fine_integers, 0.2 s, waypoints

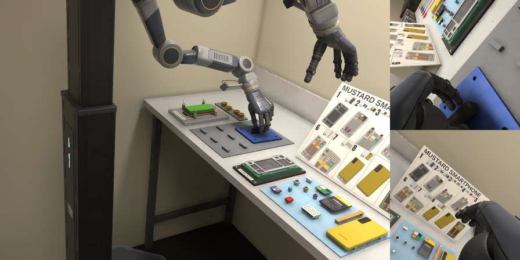R 355 -416 381, 0 0 -100, 100 0 0, 96, tips 15 -12 123, 21 106 124, 4 106 125, -13 107 122, -28 104 102. L 542 -14 32, 25 -4 -97, 6 100 -3, 28, tips 15 -24 125, 24 -68 126, 7 -67 126, -10 -40 66, -22 -39 60. Base. Camera -490 -1119 679, 51 75 -42, 85 -51 10
35531,-41607,38069,-22208,-22203,27,9600,1496,-1203,12306,2111,10564,12424,395,10633,12533,-1254,10668,12163,-2814,10436,10223,54158,-1449,3191,842,28911,-530,2836,1528,-2401,12467,2399,-6762,12556,677,-6712,12567,-964,-4041,6598,-2150,-3896,5967,0,0,0

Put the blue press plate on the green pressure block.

35531,-41547,38087,-22215,-22207,16,9600,1492,-1200,12307,2112,10562,12425,393,10631,12533,-1256,10666,12164,-2815,10434,10224,54113,-1403,2973,824,28901,-534,996,1529,-3455,12467,2392,-5900,12544,674,-5837,12553,-964,-4042,6608,-2123,-3872,5821,61,25,3
